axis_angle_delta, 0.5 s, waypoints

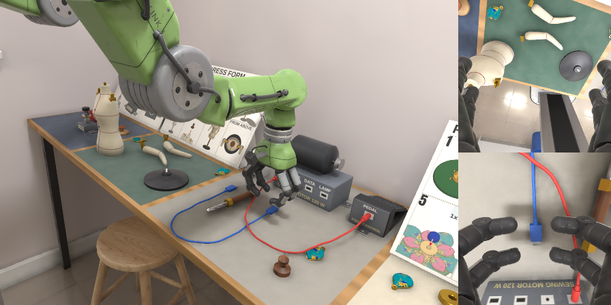R 447 -262 46, 0 0 -100, 26 97 0, 30, tips 19 -23 131, 18 23 130, -18 23 131, -18 -23 131. L 550 199 301, 0 0 -100, 0 -100 0, 126, tips 18 74 147, 18 -74 147, -18 -74 147, -18 74 147. Base. Camera -193 -499 434, 81 45 -38, 50 -86 6

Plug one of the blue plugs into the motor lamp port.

right position: -0.4 0.2 -4.8; rotation: -0.09 0.18 0.98 1.0; thumb: 0.0 0.0 0.0; index: 0.0 0.0 0.0; middle: 0.0 0.1 0.0; ring: 0.0 0.0 0.0
left position: 0.0 0.0 0.0; rotation: -0.31 -0.94 -0.12 0.1
base: 0.0 0.0 0.0
